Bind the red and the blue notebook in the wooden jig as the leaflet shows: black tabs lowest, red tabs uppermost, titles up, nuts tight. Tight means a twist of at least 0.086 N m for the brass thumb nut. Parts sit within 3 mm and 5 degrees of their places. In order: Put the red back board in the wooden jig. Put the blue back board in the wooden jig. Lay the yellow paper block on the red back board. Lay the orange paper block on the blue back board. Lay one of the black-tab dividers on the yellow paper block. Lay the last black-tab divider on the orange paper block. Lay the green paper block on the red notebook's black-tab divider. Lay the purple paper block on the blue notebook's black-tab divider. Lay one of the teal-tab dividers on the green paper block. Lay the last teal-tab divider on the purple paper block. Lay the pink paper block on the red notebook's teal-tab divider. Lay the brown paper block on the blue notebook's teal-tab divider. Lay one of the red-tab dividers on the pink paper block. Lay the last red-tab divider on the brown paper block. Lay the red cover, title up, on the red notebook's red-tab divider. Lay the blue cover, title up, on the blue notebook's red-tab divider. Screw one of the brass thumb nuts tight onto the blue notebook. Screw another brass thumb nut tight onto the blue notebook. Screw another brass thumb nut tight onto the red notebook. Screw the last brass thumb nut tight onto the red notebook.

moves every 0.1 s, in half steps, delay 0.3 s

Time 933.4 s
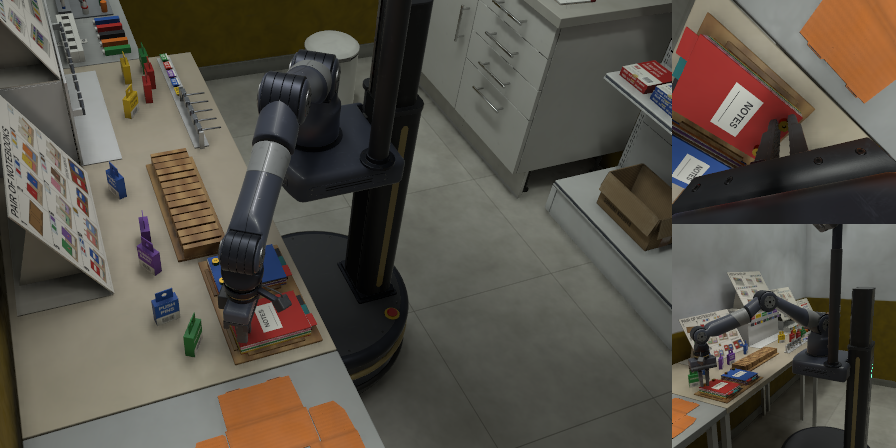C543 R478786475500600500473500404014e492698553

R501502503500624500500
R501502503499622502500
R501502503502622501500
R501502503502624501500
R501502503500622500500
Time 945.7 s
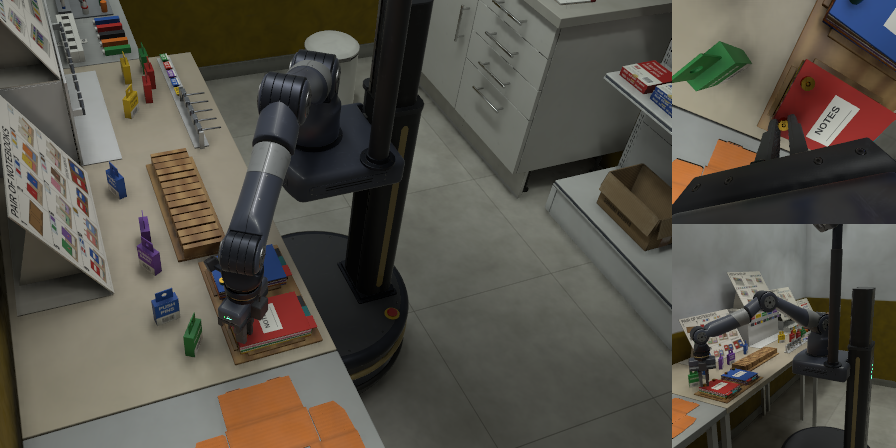C543 R478787475500600500549500587014e492698553

hold
hold
R499504502500546500500
R499504502500590500500
R501504503499606502500
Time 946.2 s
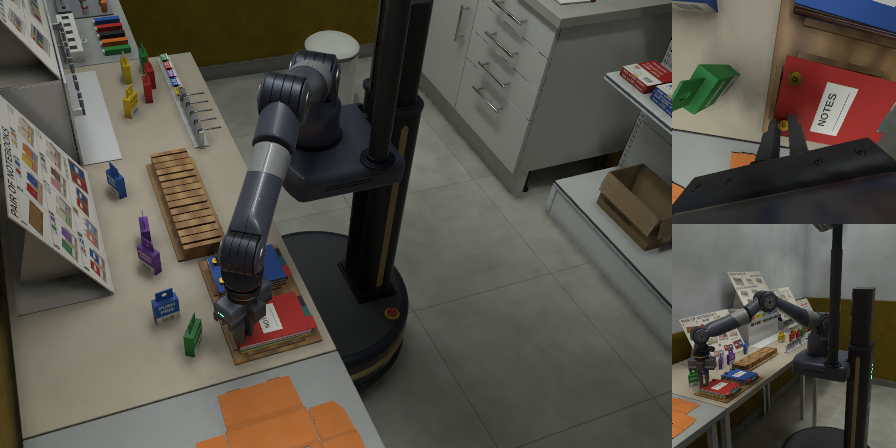C543 R478787474500600500564500577014e492698553

R501504503501604503500
R502504501500566500500
R501504498499526502500
hold
hold
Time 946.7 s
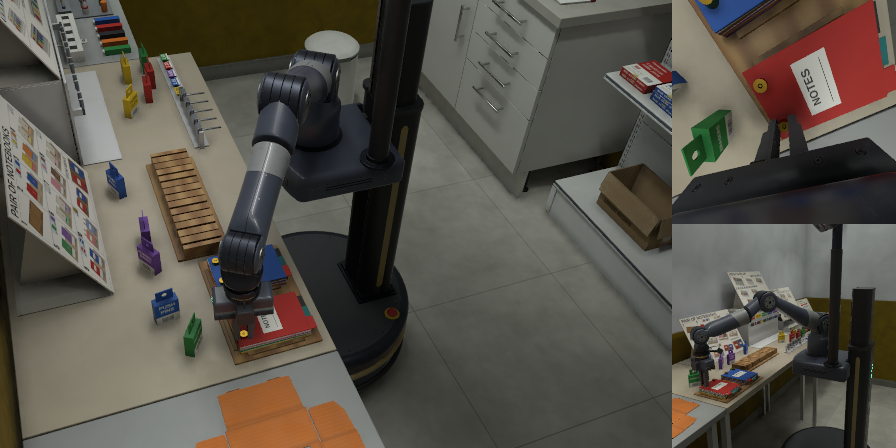C543 R478787475500600501599500514014e491698553

hold
R501504498498504499510
hold
hold
hold
R504492500500502500507
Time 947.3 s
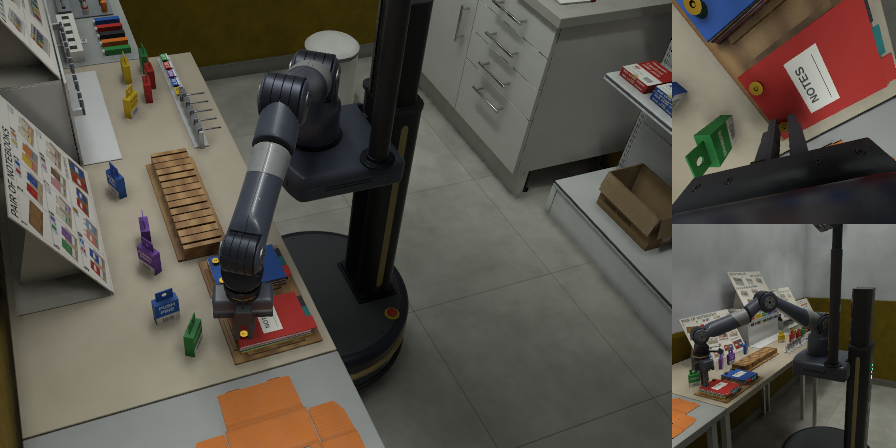C543 R477787475500600501600500510018e491699553

R504474500
R507454516
R511444544
R518444568
R522448580
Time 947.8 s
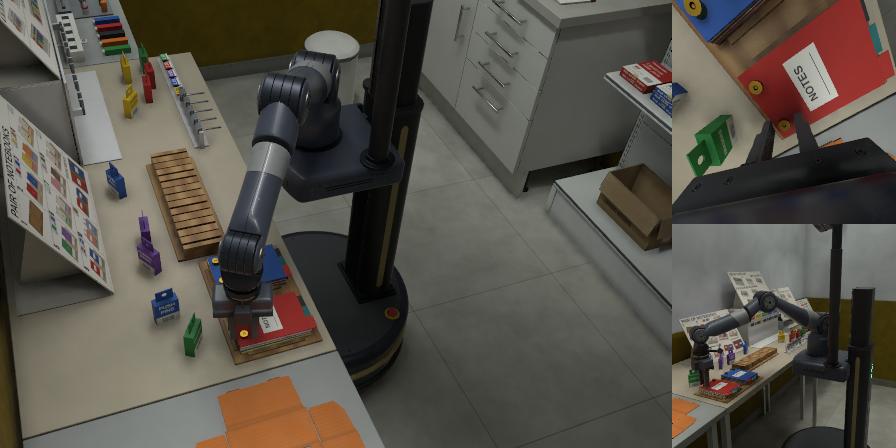C543 R478784475500600501600500509030e492695554

R523452583
R522450585500500500500
R521450587
R522452585
R521454582
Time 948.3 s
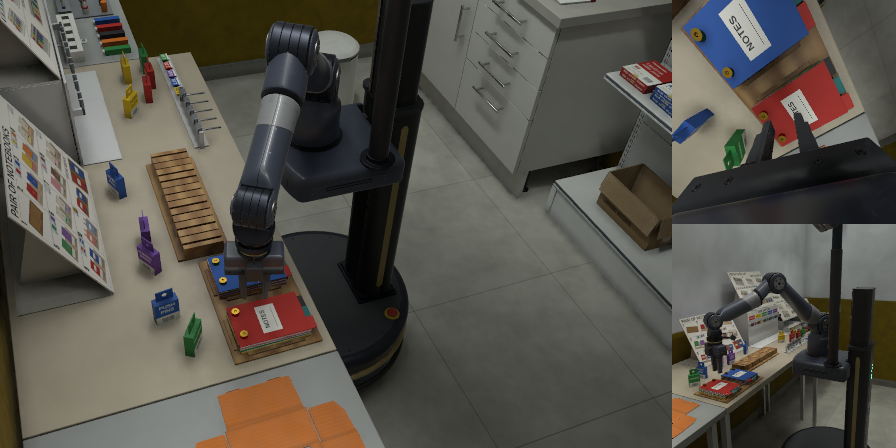C543 R483770494500600500600500508030e496671571

R520454577
R515462565500500500540
R513470549500500500540
R508482530502500501540
R504492514503500499540
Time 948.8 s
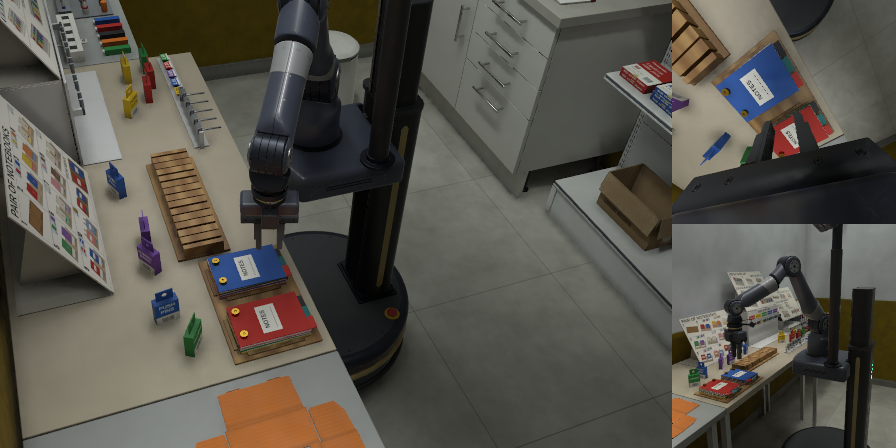C543 R488759513500600500600500508030e499658586

R500498504501500498540
R499500502500500500540
R499498502500500500539
hold
hold
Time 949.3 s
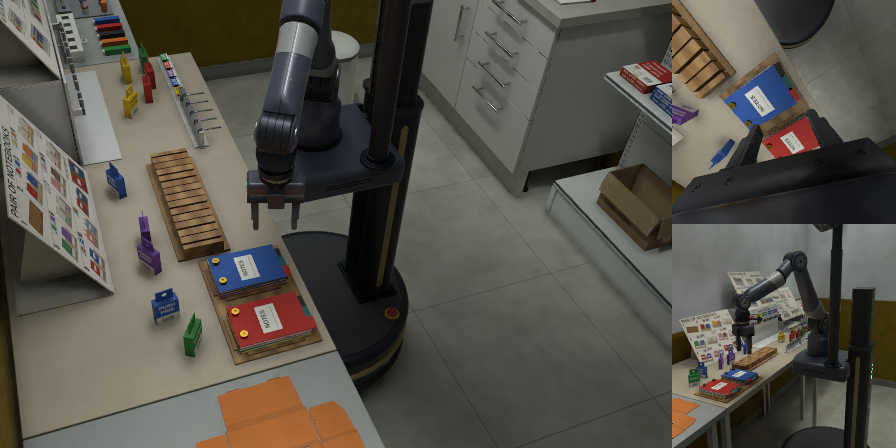C543 R490755521500600500600500508075e500654593

hold
hold
hold
hold
hold
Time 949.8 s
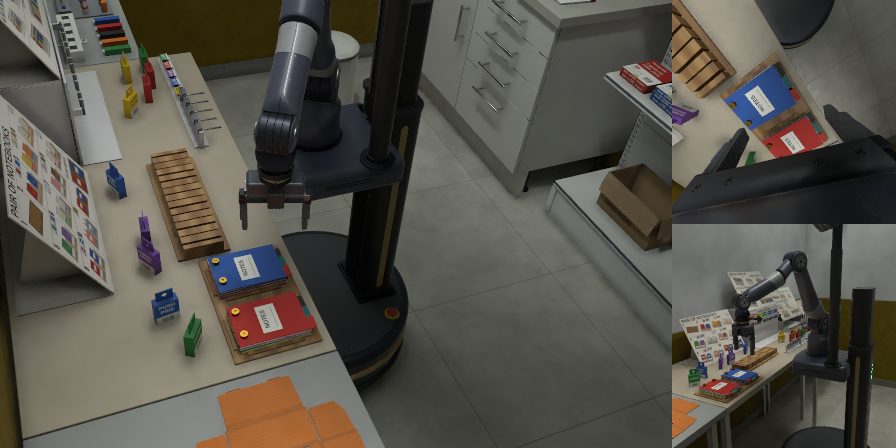C543 R490755521500600500600500508110e500654593

hold
R501500503
hold
hold
hold
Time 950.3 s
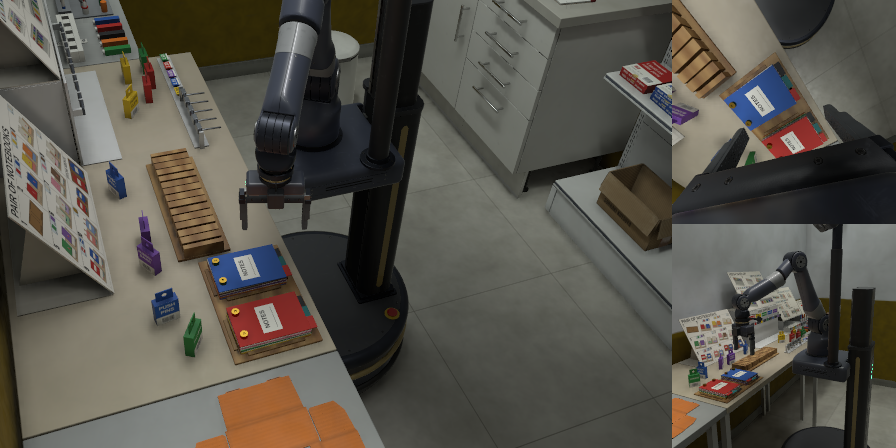C543 R490755521500600500600500508110e500654593

hold
hold
hold
hold
hold
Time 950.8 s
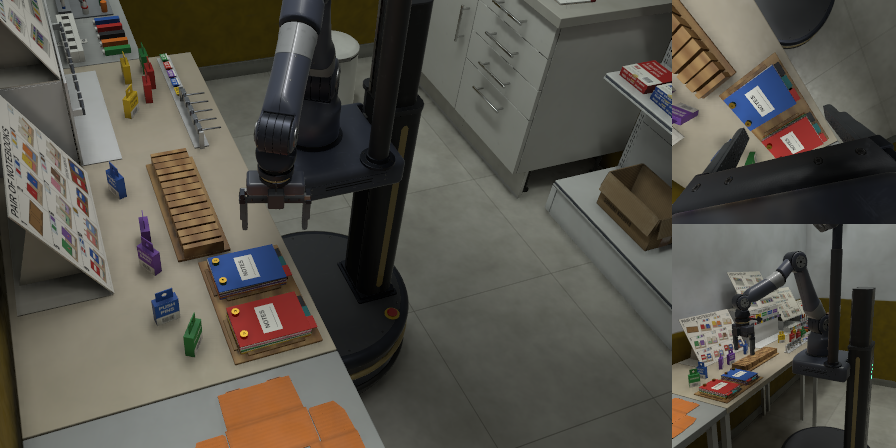C543 R490755521500600500600500508110e500654593

done
